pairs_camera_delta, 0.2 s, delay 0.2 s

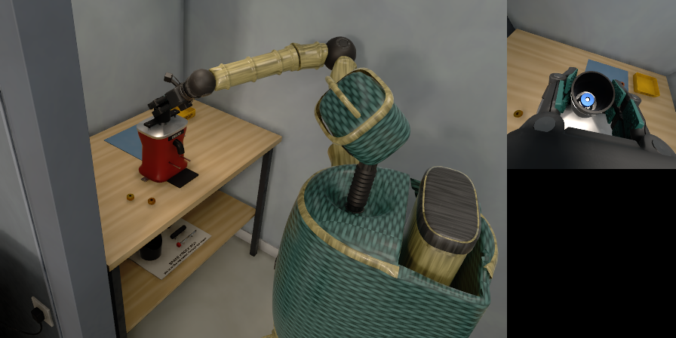R -325 -222 1523, -71 22 67, 55 -43 72, 57. Base. Camera 991, 10 -81 -57

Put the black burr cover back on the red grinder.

position x=-1 y=+13 z=+9 grip=-11 | base forward=+0 left=+0 turn_left=+0.0
